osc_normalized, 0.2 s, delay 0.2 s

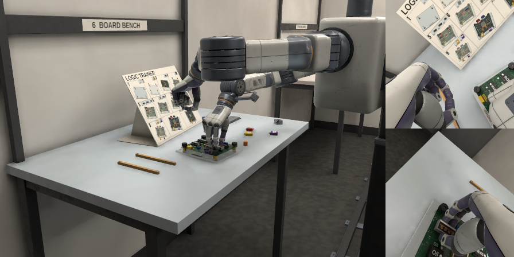R 399 236 42, -1 6 -100, -6 100 6, 16, tips 16 31 124, 24 62 125, 6 62 125, -10 43 56, -22 42 51. L 469 311 161, -1 0 -100, -100 0 1, 0, tips 17 -39 106, 19 -51 108, 7 -44 68, -10 -41 60, -22 -40 54. Base. Camera -324 1189 433, 64 -72 -27, -75 -66 0

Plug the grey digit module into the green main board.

[0.000, 0.000, 0.000, 0.000, 0.000, 0.000, 0.37, 0.000, -0.020, 0.000, 0.001, 0.024, 0.000, 0.000, 0.025, 0.000, 0.001, -0.011, 0.026, -0.001, -0.004, 0.014, 0.000, 0.000, 0.000, 0.000, 0.000, 0.000, 1.00, 0.000, 0.000, 0.000, 0.000, 0.000, 0.000, 0.000, 0.000, 0.000, 0.000, 0.000, 0.000, 0.000, 0.000, 0.000, 0.000, 0.000, 0.000]
